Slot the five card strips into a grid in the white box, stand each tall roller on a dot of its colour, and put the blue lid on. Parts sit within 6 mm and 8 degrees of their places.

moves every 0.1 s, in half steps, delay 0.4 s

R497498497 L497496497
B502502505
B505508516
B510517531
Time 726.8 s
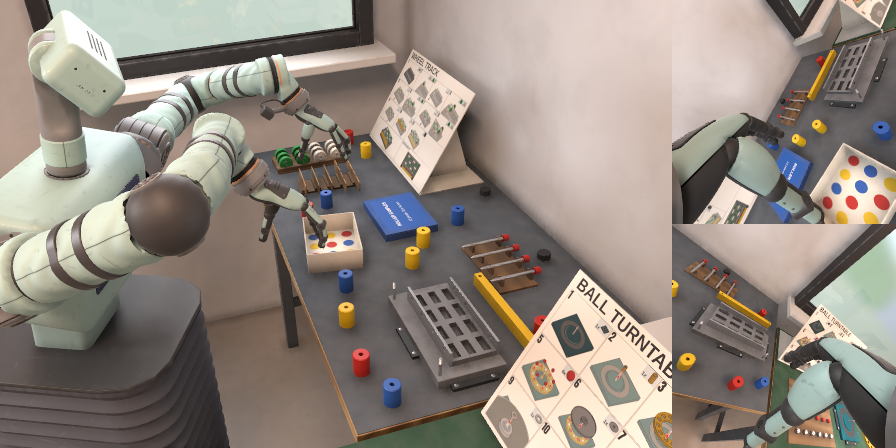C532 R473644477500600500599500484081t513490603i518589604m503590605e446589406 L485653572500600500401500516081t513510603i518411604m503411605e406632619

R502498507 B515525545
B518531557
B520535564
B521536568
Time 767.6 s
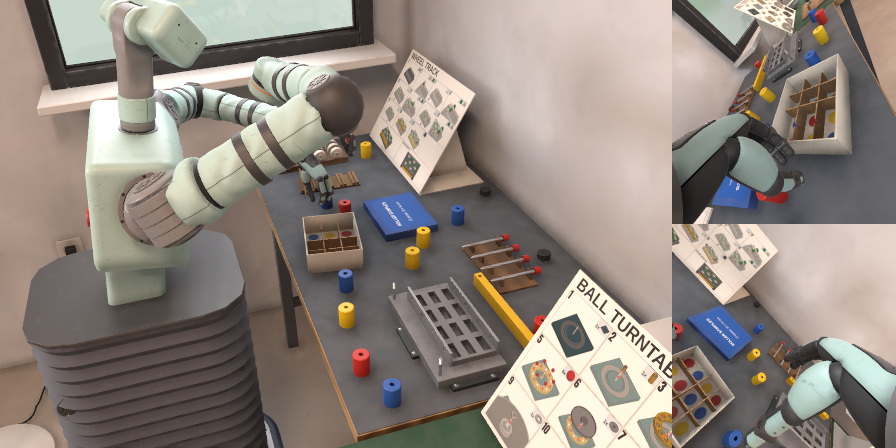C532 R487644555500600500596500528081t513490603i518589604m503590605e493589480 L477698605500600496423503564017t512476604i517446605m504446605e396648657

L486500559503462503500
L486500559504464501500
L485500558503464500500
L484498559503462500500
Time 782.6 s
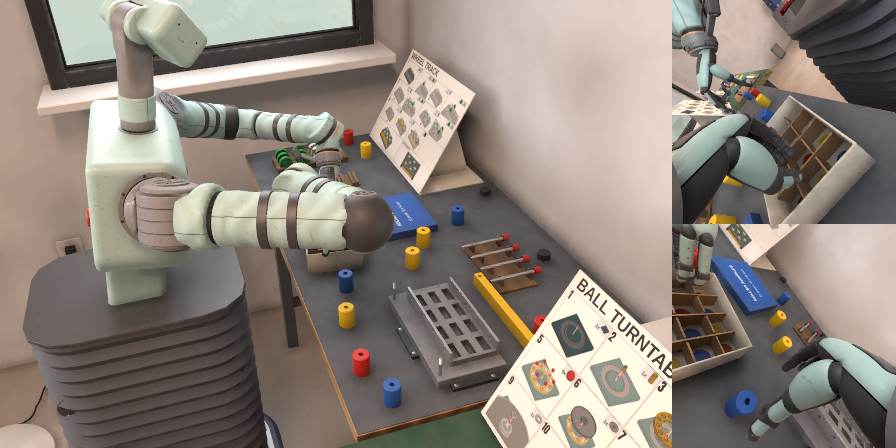C532 R493691535500600500589500545043t513499606i513574605m505536562e501628458 L484698588504600491496509600013t512473604i517448605m503447606e419660647

Ri500499500m500501500 L492484540502464504500
Rt500502499 L492484540500462503500
R498498499t500503500i500502500m500500501 L492486540503464503500
Rt500500499i500501500 L493486542503464503500
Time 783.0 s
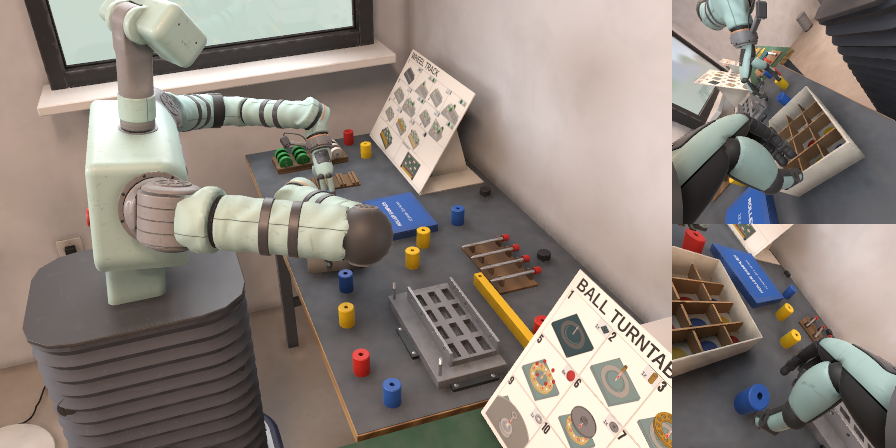C532 R493696535500600500590500544034t513506605i513568605m505536562e501633458 L483693598504600493469508595013t512473604i517448605m503447606e410654653

Rt500502500i500501500 L493484542503464503500
L493484539503464503500
L493484539502462501500
L493484542502462501500
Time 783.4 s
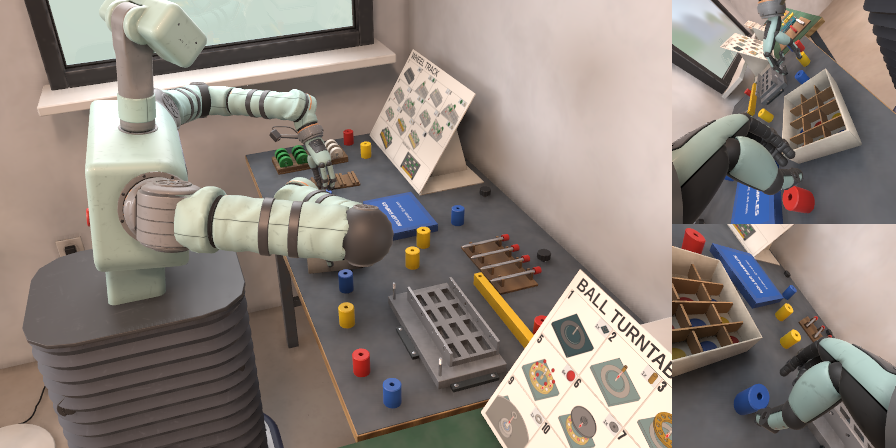C532 R493696535500600500590500544031t513508604i513567605m505537562e501633458 L481690608503600495443506582013t512473604i517448605m503447606e401647657

L492484540503464503500
L492484543503464503500
L494482544503466503500
L492484540502476501500
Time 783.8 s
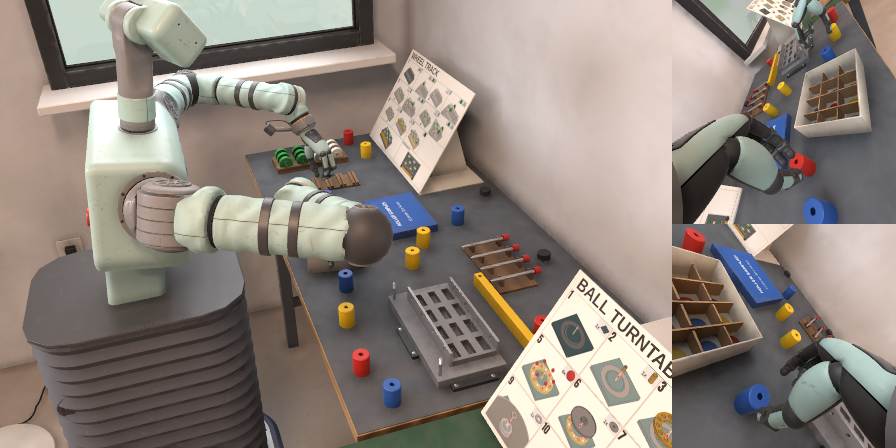C532 R493696535500600500590500544030t513510604i513568605m505537563e501633458 L480687617502600498422503563013t512473604i517448605m503447606e393639658

L493486536502486501500
L496490520
hold
hold
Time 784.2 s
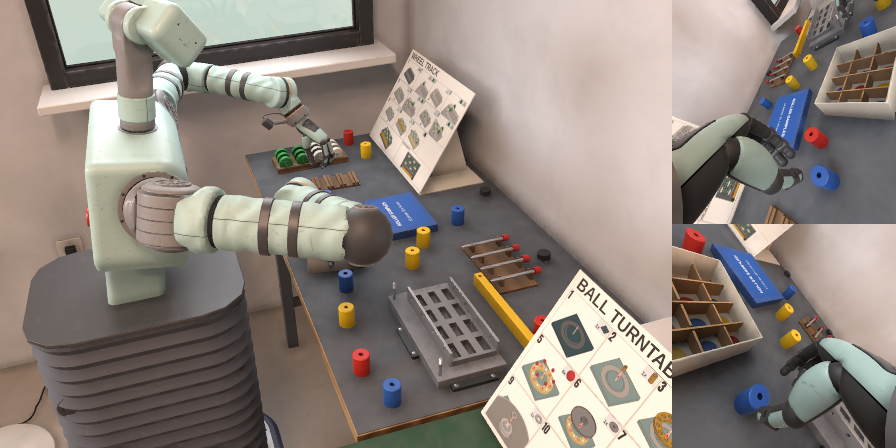C532 R493696535500600500590500544030t513510604i513568605m505537563e501633458 L479684627501600500408501539013t512473604i517448605m503447606e388631659

L497496497
hold
R498500499
R500512497
